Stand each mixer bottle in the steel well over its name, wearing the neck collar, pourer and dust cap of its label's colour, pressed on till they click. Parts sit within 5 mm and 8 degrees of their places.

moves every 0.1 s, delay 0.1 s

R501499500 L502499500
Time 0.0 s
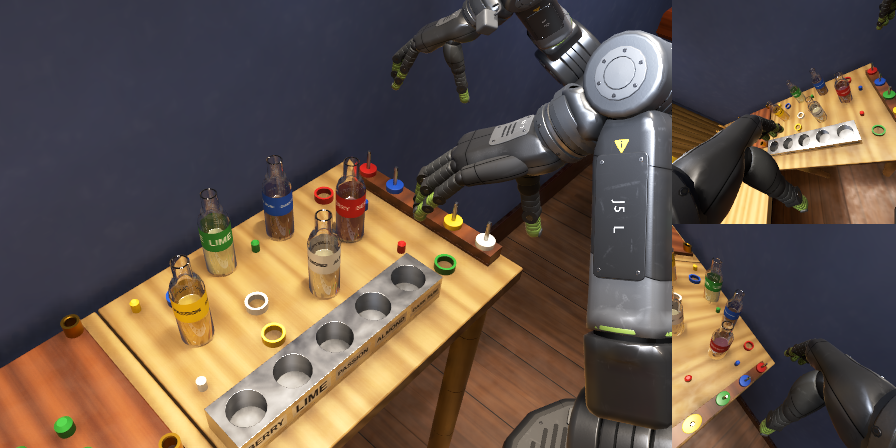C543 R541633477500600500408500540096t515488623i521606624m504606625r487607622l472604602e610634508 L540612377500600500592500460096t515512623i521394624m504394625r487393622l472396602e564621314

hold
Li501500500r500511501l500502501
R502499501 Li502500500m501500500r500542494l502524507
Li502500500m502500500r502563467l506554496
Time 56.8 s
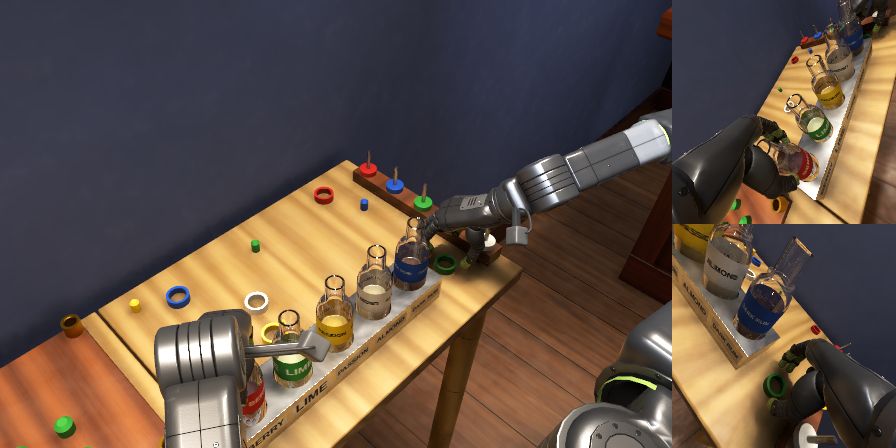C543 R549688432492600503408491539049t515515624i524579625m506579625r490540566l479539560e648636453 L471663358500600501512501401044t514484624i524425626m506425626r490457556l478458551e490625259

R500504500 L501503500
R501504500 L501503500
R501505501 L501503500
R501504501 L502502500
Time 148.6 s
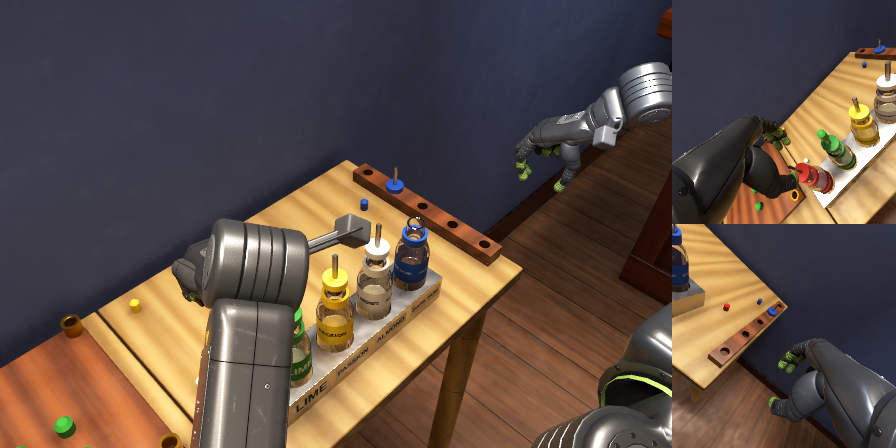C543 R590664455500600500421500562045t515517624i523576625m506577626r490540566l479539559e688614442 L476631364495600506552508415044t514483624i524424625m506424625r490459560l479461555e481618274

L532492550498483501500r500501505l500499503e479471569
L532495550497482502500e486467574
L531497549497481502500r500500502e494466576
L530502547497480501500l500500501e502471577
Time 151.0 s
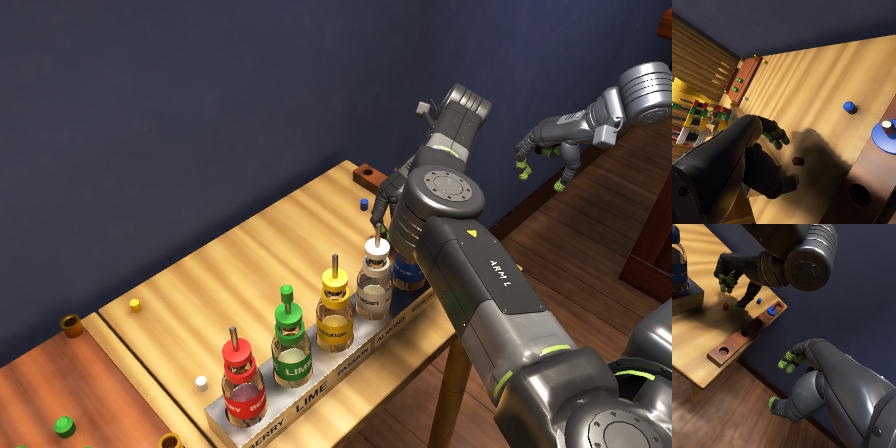C543 R590664456500600500421500561045t515517624i523576625m506577626r490540566l479539559e688614442 L530682444508598480593500537045t515483624i523423625m506423625r490460566l479461559e530624387

hold
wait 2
L499498497
hold
L499498497
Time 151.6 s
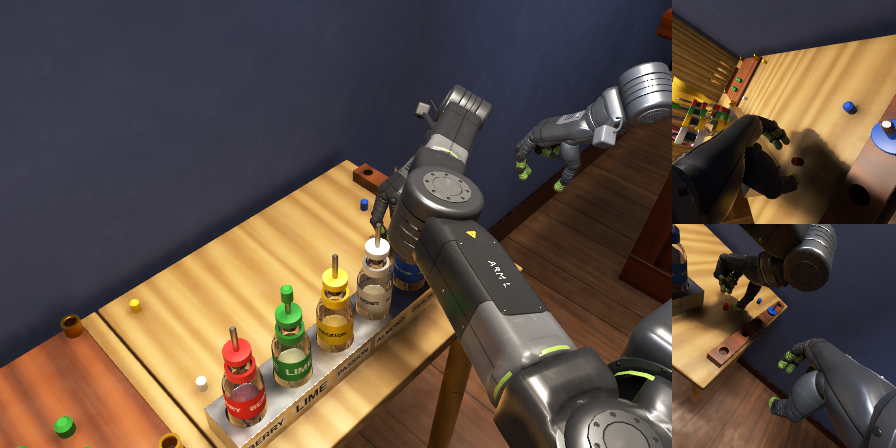C543 R590664456500600500421500562045t515517624i523576625m506577626r490540566l479539559e688614442 L530682444508598481593500537045t515483624i523423625m506423625r490460566l479461559e529623387

hold
hold
hold
L499505497500499500500t500495500i500504500m500505500
L499511496
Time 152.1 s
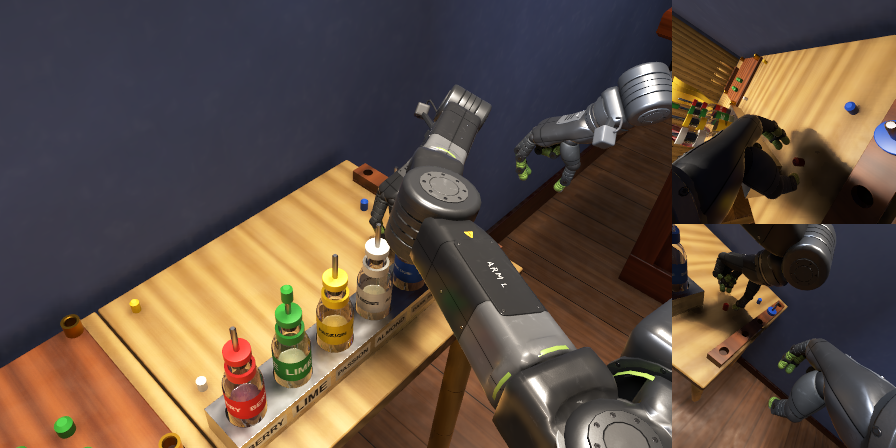C543 R590664456500600500421500561045t515517624i523576625m506577626r490540566l479539559e688614442 L530682444508598481593500537045t515483624i523423625m506423625r490460566l479461559e529624387

L500515495i500504500m500505500
L501514496t500496500i500504500m500505500
L500511496i500504500m500504500
L500507497t500497500i500504500
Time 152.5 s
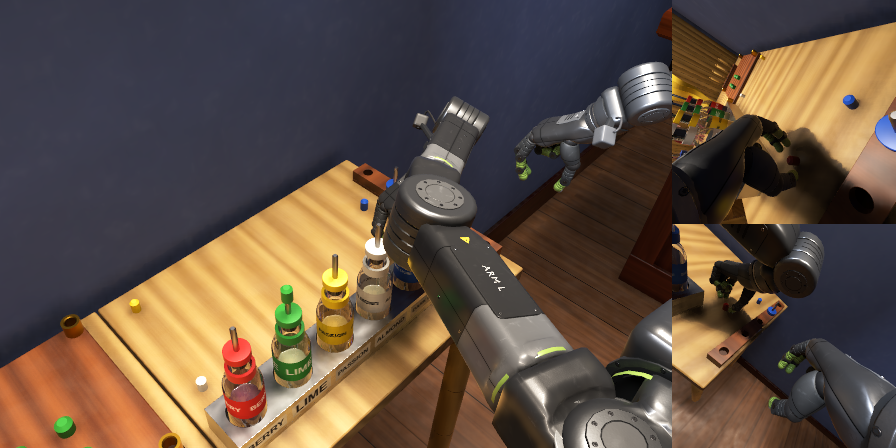C543 R590664456500600500421500562045t515517624i523576625m506577626r490540566l479539559e688614442 L530688443508598481593500537033t515478624i523429625m506430625r490460566l479461559e528627387

Li500501500
Lt501491498i500504499m500505498r500500498l500500499
Lt500499500i501500500m500501500r499500500l500500501
Lt501492499i500504500m500504499r500500499l500500499
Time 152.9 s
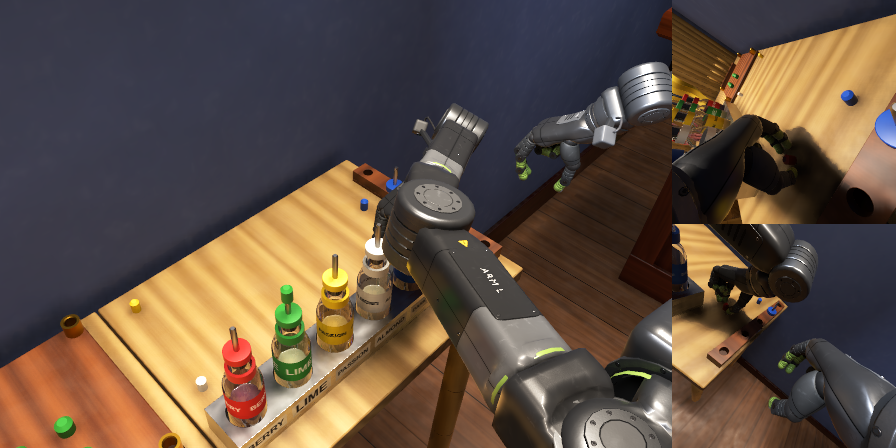C543 R590664456500600500421500561045t515517624i523576625m506577626r490540566l479539559e688614442 L530690442508598481593500537023t515472623i523433625m506434624r490460565l479461559e528628386

Lt500502501i500500501m500501501r500500501l500500501
L500500499t500498501i500504501m500504501
L501500499t499499501i500504500m500503501
L501500499t500497500i500506500m500505500
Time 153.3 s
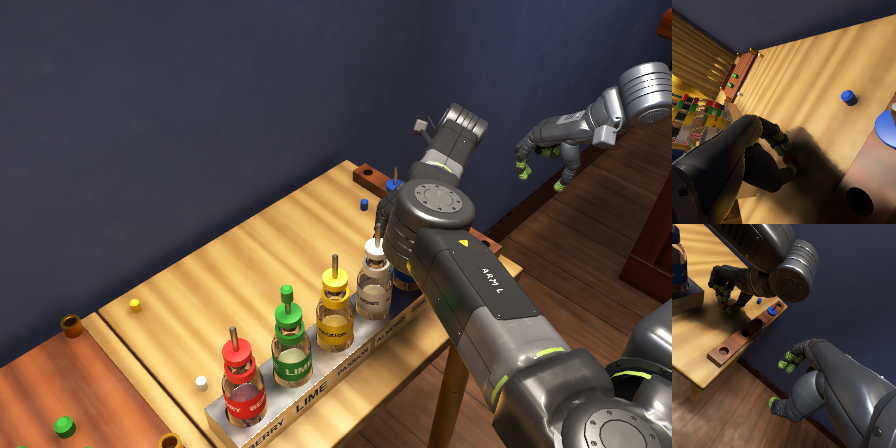C543 R590664456500600500421500562045t515517624i523576625m506577626r490540566l479539559e688614442 L530690442508598481593500537020t515471624i524435626m506437626r490460566l479461560e529628387

Lt500495500i500506500m500506500
Li500505500m500505500
Lt500496500i500506500m500505500
Li500506500m500506500
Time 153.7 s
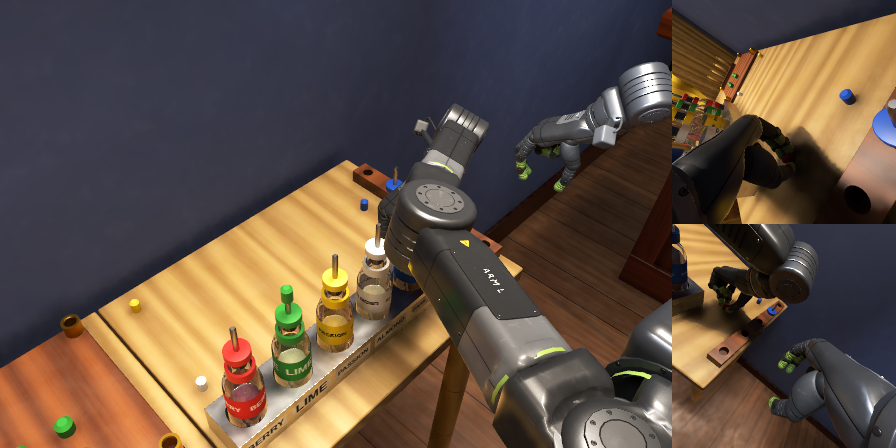C543 R590664456500600500421500562045t515517624i523576625m506577626r490540566l479539559e688614442 L530690443508598481593500537009t515467625i524442626m506443626r490460566l478461560e529628387

L499497498t500499499i500504499m500502499
L498489497500501501500t500491497i499503498m500503497r500500499l500500499
L494478494500502501500t501484495i498505497m500505496r500500497l501500497
L484470486500505500500t502481493i498507497m499507496
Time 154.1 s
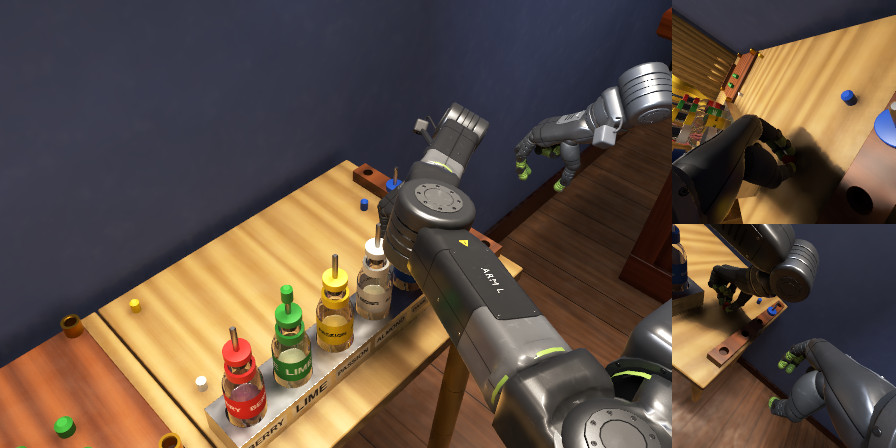C543 R590664456500600500421500562045t515517624i523576625m506577626r490540566l479539559e688614442 L529687442507598480593501536007t515466624i524445625m506444625r490460566l478461559e526626386

L473468478500507500500t502483494r500500497l501499497e461472481
L465468473501509500500i498508497m499508497r500500497l501499497e458463476
L463469471501510501500e463456472
L463470470500511501500r500500497l500500498e469452468
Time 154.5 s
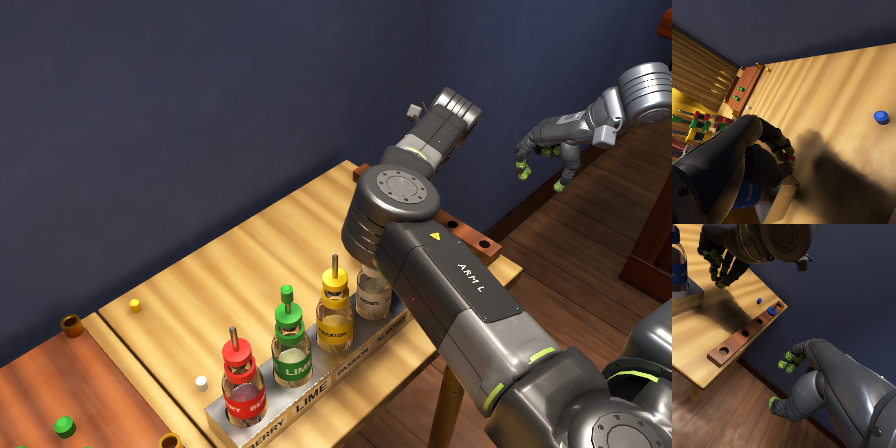C543 R590664456500600500421500561045t515517624i523576625m506577626r490540566l479539559e688614442 L518675434504598481597501526005t515464624i524444625m505445625r490460562l479460555e509611376

L464470470500512500500e473457466
L465470470500513500500i498509497r500499497l500500498e476459462
L466472468500513501500e476467458
L467468466500514501500e474473452
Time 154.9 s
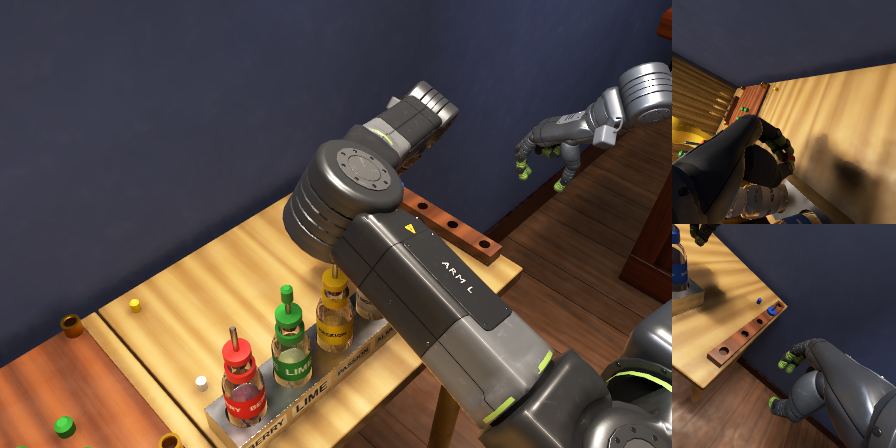C543 R590664456500600500421500562045t515517624i523576625m506577626r490540566l479539559e689614442 L503663422500598481600502509005t515464624i524444626m505445625r490460559l479460553e498594360

L469469464500514501500t501485495i498509496r500499498l500499499e474480449
L472470463501514501500e477484447
L474470461501514501500e480487445
L477469459500514500500r499499499l500499499e482491441
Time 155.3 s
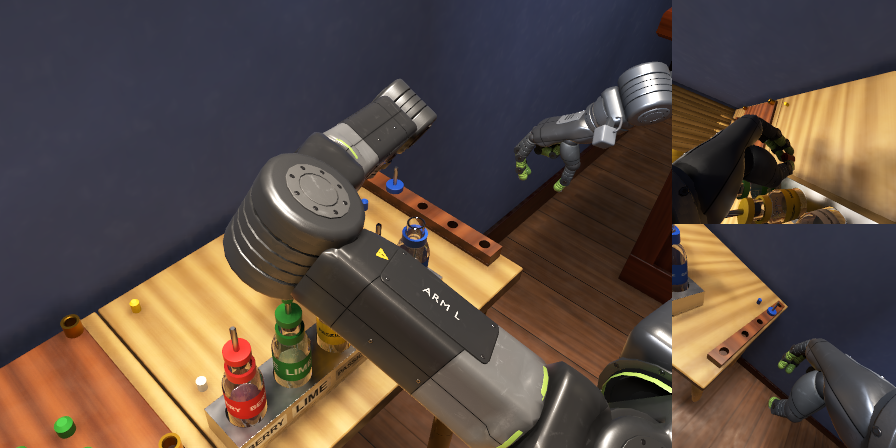C543 R590664456500600500421500561045t515517624i523576625m506577626r490540566l479539559e689614442 L490651407495598483599503488005t515464624i523444625m505445625r490459557l478459552e488587338

L479469458500514500500e485495439
L482471457500513500500
L484471456501513501500
L486471455501513501500
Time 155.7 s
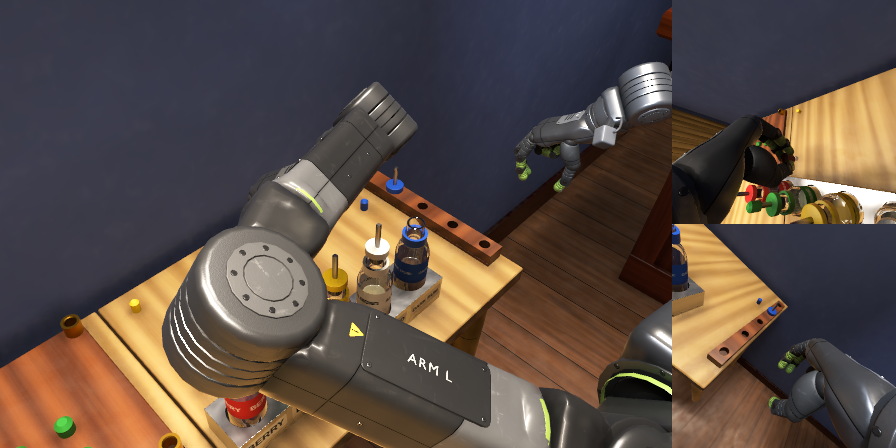C543 R590664456500600500421500562045t515517624i523576625m506577626r490540566l479539559e689614442 L481638390491598485595504469005t515464624i523444625m505445625r490458556l478458551e482587312

L487472453501512500500
L488474452500511500500
L488479452500510500500
L489490457500508500500
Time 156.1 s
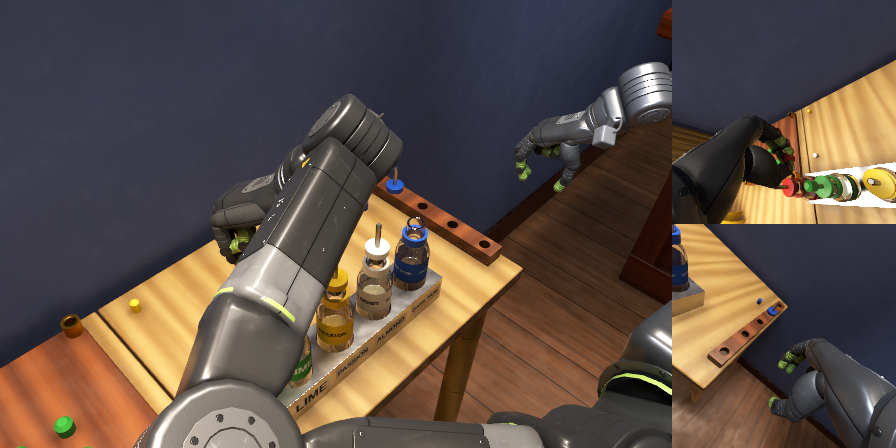C543 R590664456500600500421500561045t515517624i523576625m506577626r490540566l479539559e689614442 L476628371488599488588505453005t515464624i523444625m505445625r490458556l478458551e481597288

L490501464500507500500
L494510477
L498513490500503500500
L500510498
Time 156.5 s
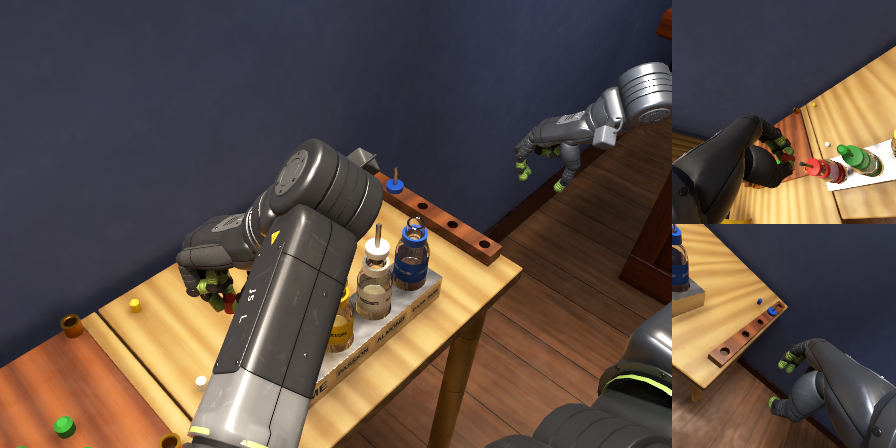C543 R590664455500600500421500562045t515517624i523576625m506577626r490540566l479539559e689614442 L472629358487599490584505446005t515464624i523444625m505445625r490458556l478458551e482608276

L500505500
hold
hold
hold
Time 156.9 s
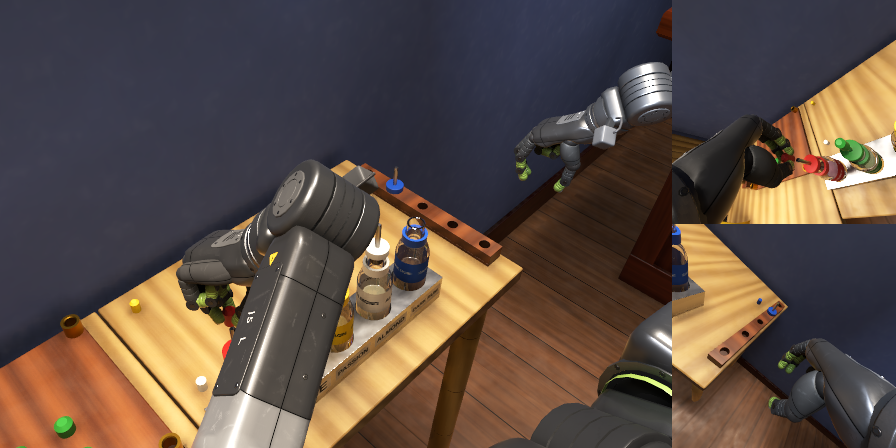C543 R590664456500600500421500562045t515517624i523576625m506577626r490540566l479539559e688614442 L472631358487599490583505445005t515464624i523444625m505445625r490458556l478458551e482609276

hold
hold
L501499501
hold
L501499501
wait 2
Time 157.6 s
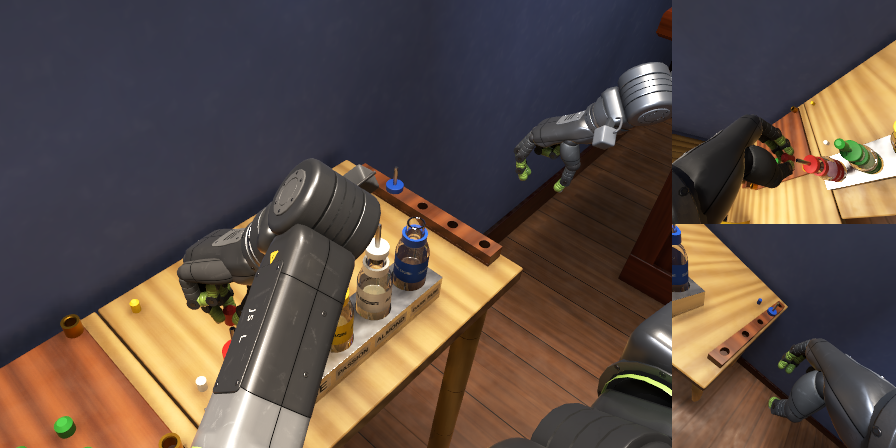C543 R590664456500600500421500561045t515517624i523576625m506577626r490540566l479539559e688614442 L472631358487599490583505445005t515464624i523444625m505445625r490458556l478458551e482609276

L500500500
L500501500
L500503500
L500503500
L500504500
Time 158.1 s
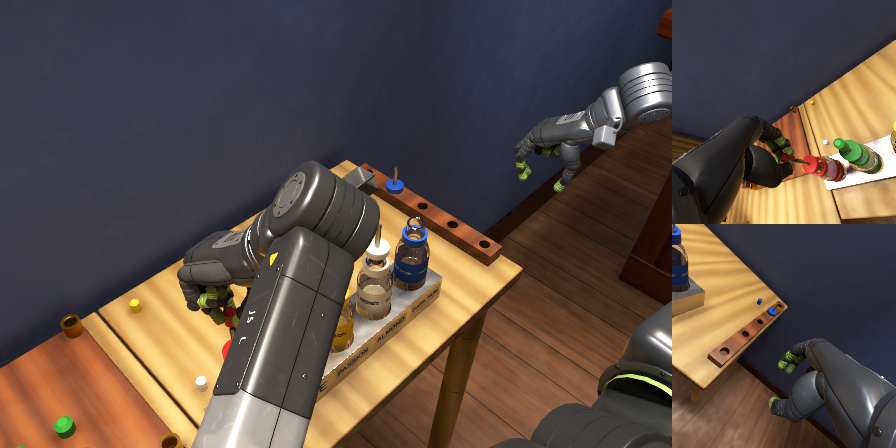C543 R590664456500600500421500561045t515517624i523576625m506577626r490540566l479539559e688614442 L472632358487599490583505445005t515464624i523444625m505445625r490458556l478458551e482609276

L500504501
L501504501
L501504500
L501504500
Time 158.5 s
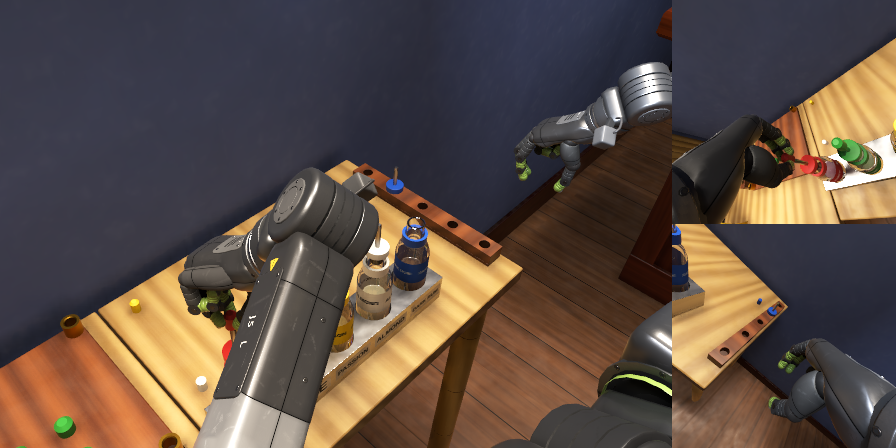C543 R590664456500600500421500562045t515517624i523576625m506577626r490540566l479539559e688614442 L472634358487599490583505445005t515464624i523444625m505445625r490458556l478458551e482610276

L500504500
L500504500
L500505500
L500505500
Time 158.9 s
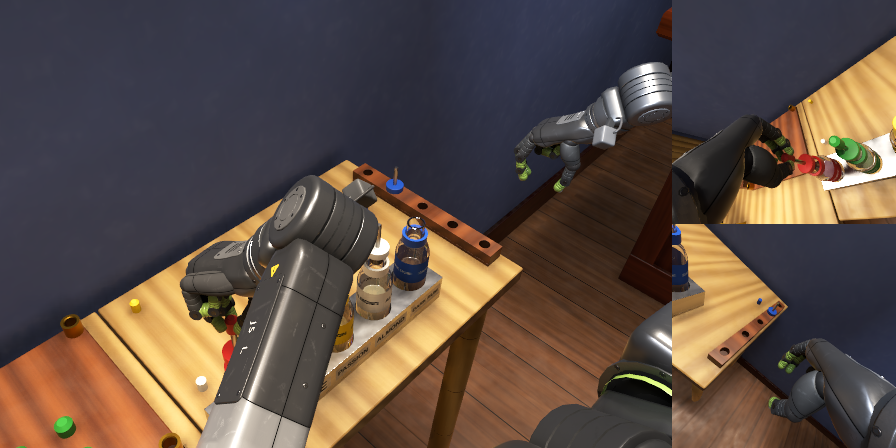C543 R590664456500600500421500562045t515517624i523576625m506577626r490540566l479539559e688614442 L472636358487599490583505445005t515464624i523444625m505445625r490458556l478458551e482611275

L500504500t500485495r500499500
L501504500
L501504500
L501505500
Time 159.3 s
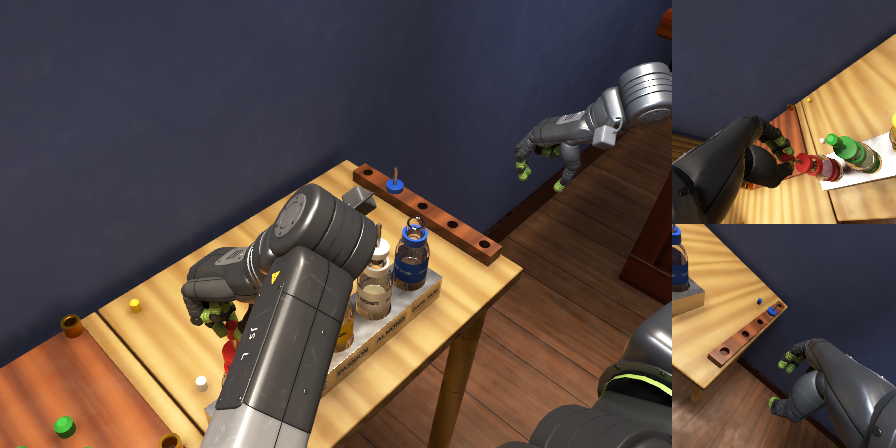C543 R590664456500600500421500562045t515517624i523576625m506577626r490540566l479539559e688614442 L472638358487599490583505445005t514464624i523445625m505445625r490457556l478458551e482612275

L500505500
L500506500
L500499500
hold
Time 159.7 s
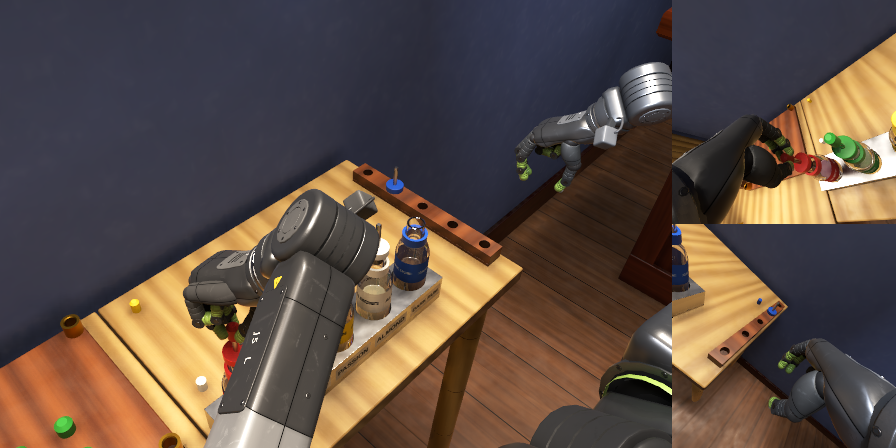C543 R590664456500600500421500562045t515517624i523576625m506577626r490540566l479539559e688614442 L472639358487599490583505445005t514464624i523445625m505445625r490457556l478458551e482612275

hold
hold
hold
hold
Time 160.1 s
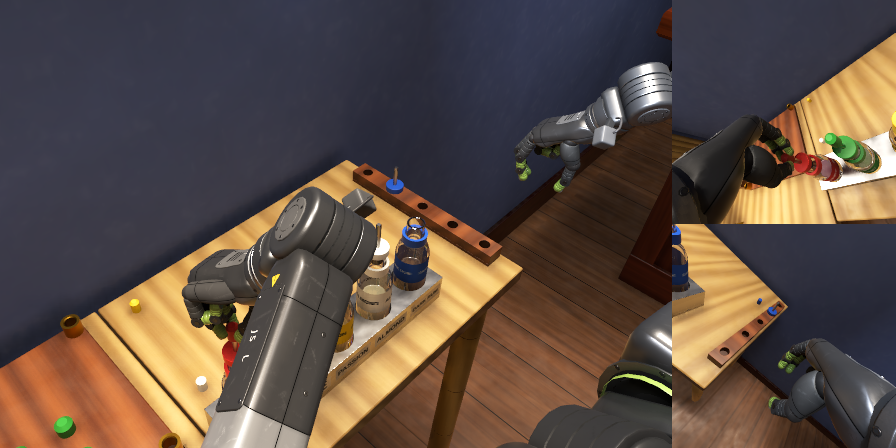C543 R590664456500600500421500562045t515517624i523576625m506577626r490540566l479539559e688614442 L472639358487599490583505445005t514464624i523445625m505445625r490457556l478458551e482612275

R489499504 Lt502488496i499506498m500506497
R476499509 Lt500496499i500502499m500502499
R461501514 L500499500t500501500i500499500m500499500
R453503517 L500497500t500501500m500499500
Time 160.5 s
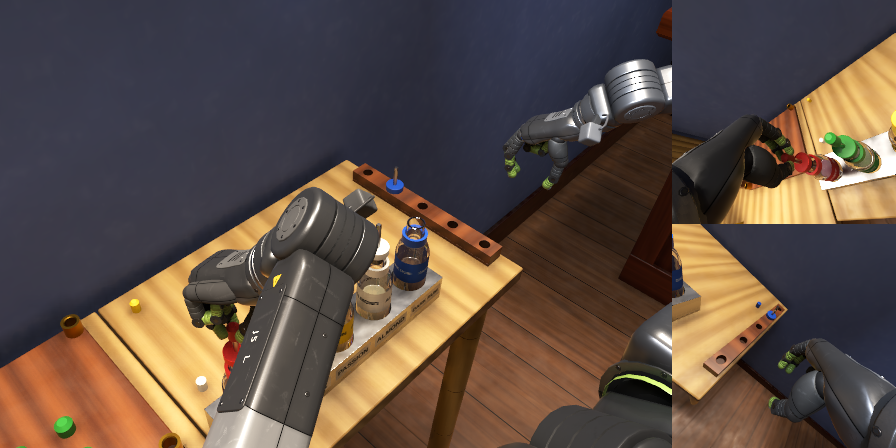C543 R581664459500600500421500561045t515517624i523576625m506577626r490540566l479539559e680613446 L472639358487599490583505445007t514465624i524444625m505444626r490457556l478458551e482612275

R448503518 L500487501t500502500i499498500m500498500
R448503518 L498477502500501500500t500502500i500498500m500498500
R449503518e447495508 L491476509501503500500t500505500i500494500m500493500r500501501l500501501
R449503519e447498505 L483486517501504499500t500507500i500491500m500490500r500500503
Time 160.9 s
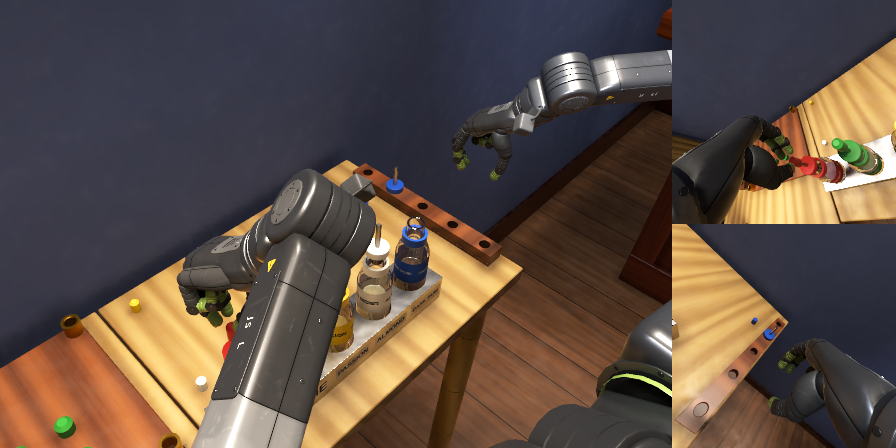C543 R559666467500600499421501561045t515517624i523576625m506577626r490540566l479539559e658611452 L470632360487599491582505443013t514469624i524440625m505440626r490457556l478458551e481609277

R448502519e447501502 L473501527501506498500t501506500r500501504l501502505e496492512
R449503519 L466515533501509498500m501496499r500502507l501501503e496493512
R451503518501501501500 L464522535502511498500l501501506
R457509515 L465529534502511498500r500501505
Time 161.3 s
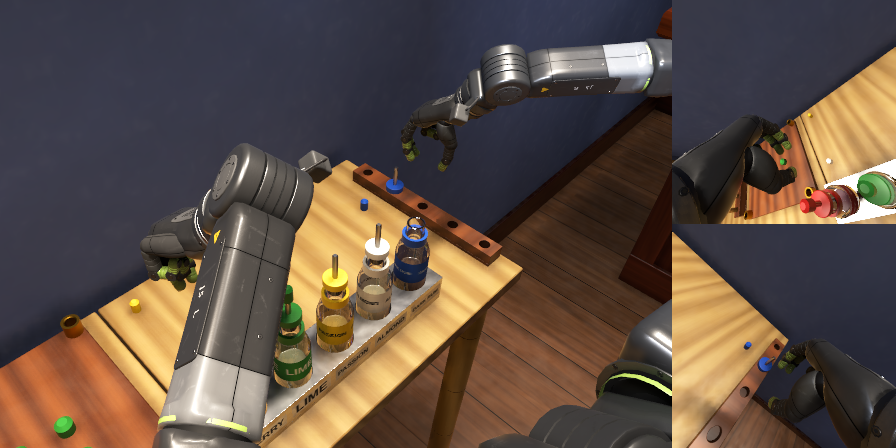C543 R538667475501600499421501562045t515517624i523576625m506577626r490540566l479539559e636613452 L457636373490599493575503434026t515474624i523433625m506433625r490460563l479460556e480606283

R471511510 L465528533502512498500r500500502l500501504
R486512506 L465528534503512498500r500500502
R497508504 L466527534503513498500
L466528534502513498500
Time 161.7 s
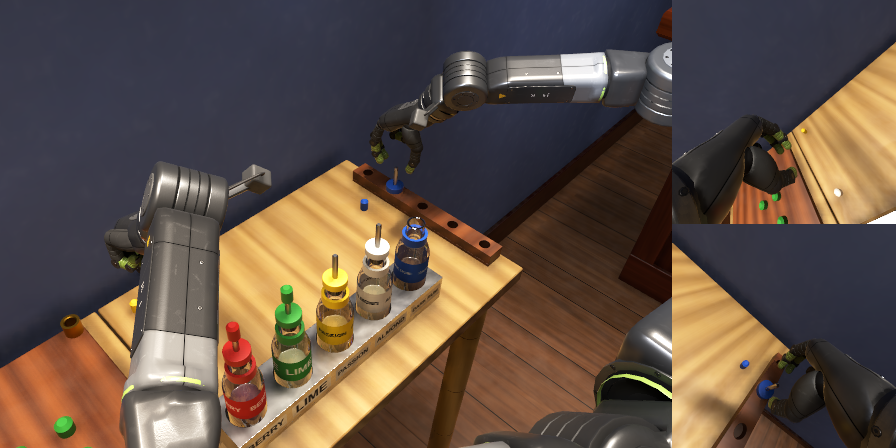C543 R529672478500600500422500562045t515517624i523576625m506577626r490540566l479539559e626616450 L442649387493600496563502422027t515474624i523433625m506432625r490460566l478461560e477607293

L466529533502513498500e494502536
R501499499 L466532533502512497500
L468535531502511498500
L471538528502511498500
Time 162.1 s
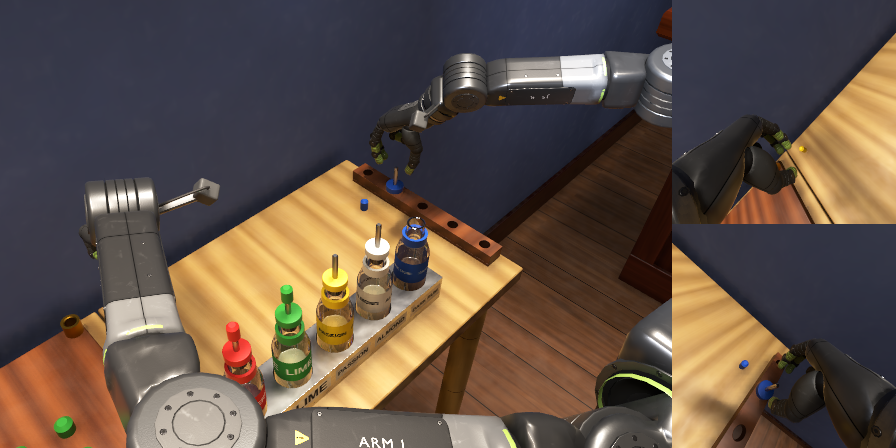C543 R529672478500600500422500562045t515517624i523576625m506577626r490540566l479539559e626616450 L428662401497600499548500412027t515474624i523433625m506432625r490460566l478461560e475610310

L476542523502509498500
L482542518501508499500
L490536510501505500500
L497525504501503500500
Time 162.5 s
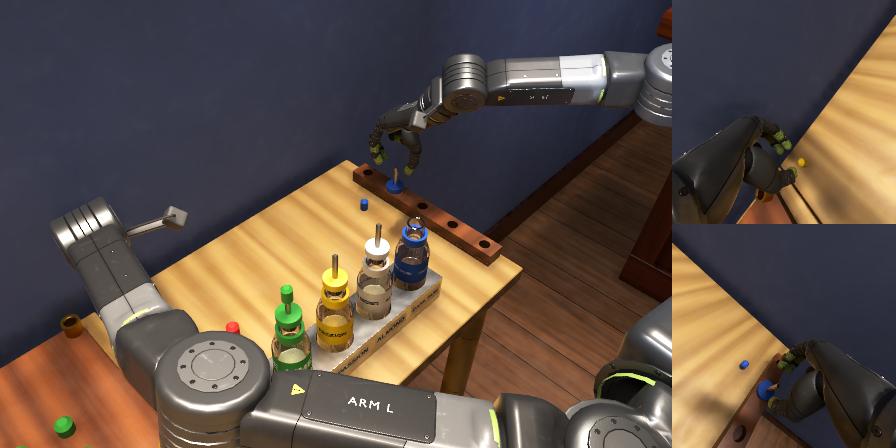C543 R529672478500600500422500562045t515517624i523576625m506577626r490540566l479539559e627616450 L420679409500600500538500407027t515474624i523433625m506432625r490460566l478461560e475621325

L500512500
L501503500
hold
hold
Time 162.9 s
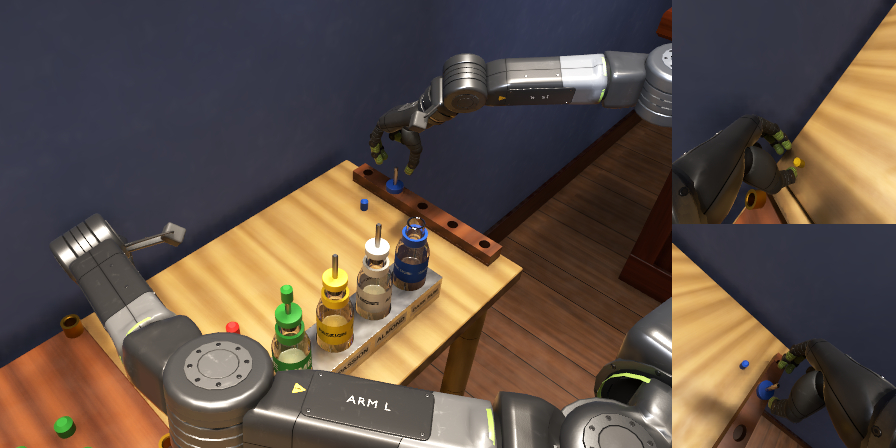C543 R529672478500600500422500562045t515517624i523576625m506577626r490540566l479539559e627616450 L419682410500600500537500407027t515475624i523433625m506432625r490460566l478461560e475623326

hold
hold
R502499500 L503498499
R503499500
hold
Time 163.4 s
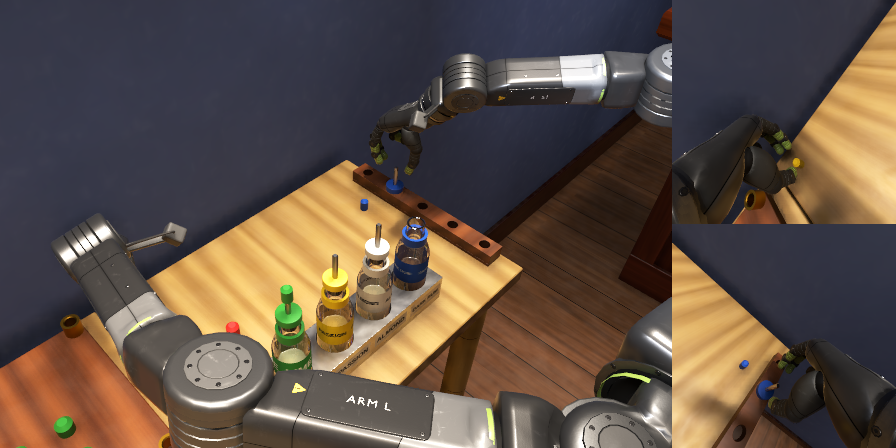C543 R529672478500600500422500562045t515517624i523576625m506577626r490540566l479539559e627616450 L420682410500600500537500407027t515475624i523433625m506432625r490460566l478461560e475623326

L502498499
hold
hold
R502505500
R502511500
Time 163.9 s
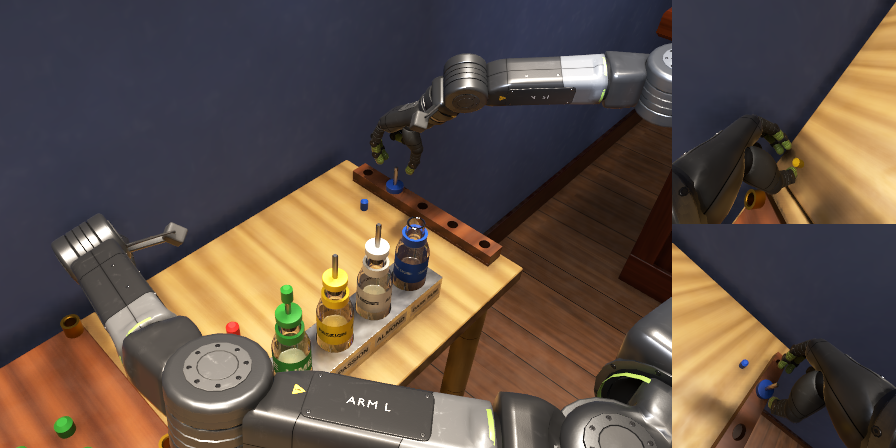C543 R529673478500600500422500562045t515517624i523576625m506577626r490540566l479539559e627616450 L420682410500600500537500407027t515475624i523433625m506432625r490460566l478461560e475623326

R502516500
R502518499
R502518499
R502516499
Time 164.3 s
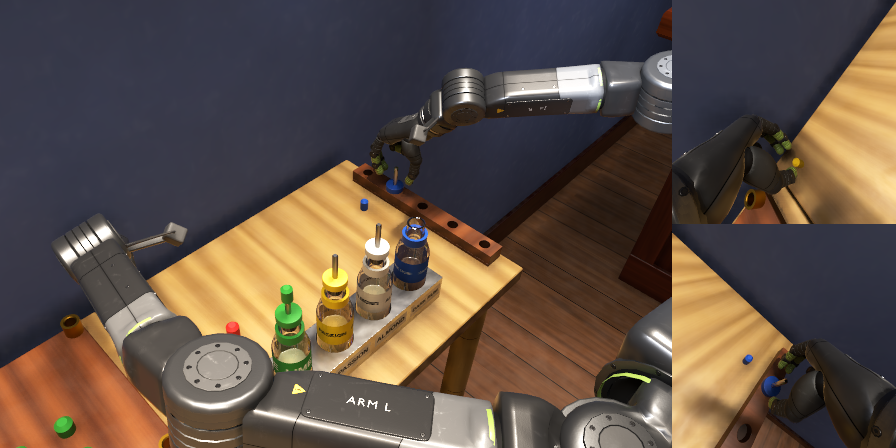C543 R530680478500600500422500562045t515517624i523576625m506577626r490540566l479539559e627620451 L420682410500600500537500407027t515474624i523433625m506432625r490460566l478461560e475623326

R501511500
R501507499
hold
hold
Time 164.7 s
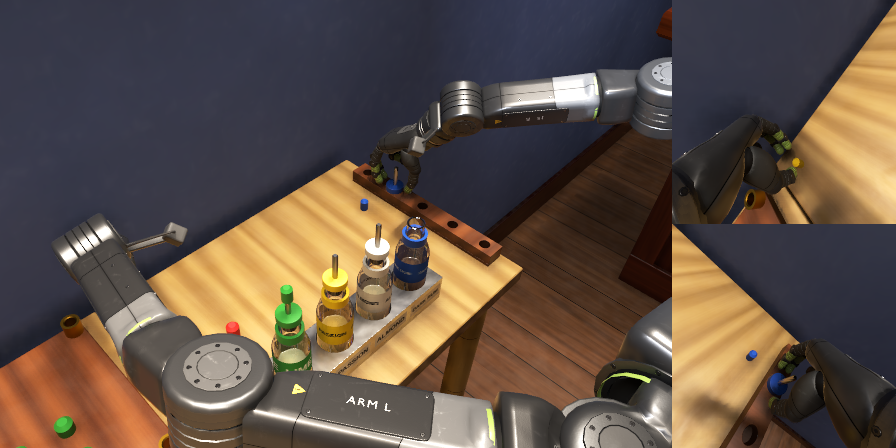C543 R530684478500600500422500562045t515517624i523576625m506577626r490540566l479539559e626622451 L420682410500600500537500407027t515475624i523433625m506432625r490460566l478461560e475623326

hold
R501500499t500503500i500497500m500497500
Rt500508500i500492500m500491500
Rt500512500i500488500m500487500
R502500499t500511500i500488500m500487500
